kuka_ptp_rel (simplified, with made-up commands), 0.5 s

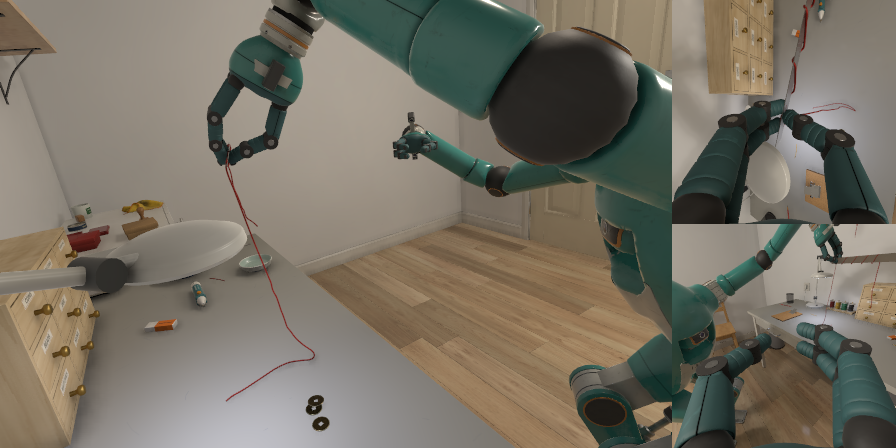R joints 69 62 10 82 142 -92 36, 518 -244 259, -11 99 -5, 99 11 0, 27, tips 0 -23 145, 12 22 147, -12 22 147. L joints 144 69 -69 70 -103 93 -113, 703 293 354, 61 11 -78, -61 -57 -55, 0, tips 0 6 144, 12 -4 147, -12 -6 147. Torso joints 270. Camera 418 726 395, 31 -90 -30, -95 -29 -13

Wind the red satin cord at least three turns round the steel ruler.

R: GRIP(26.8)
L: PTP_REL {A1 -11.31, A2 2.75, A3 -1.82, A4 10.94, A5 -2.23, A6 -4.21, A7 16.85}
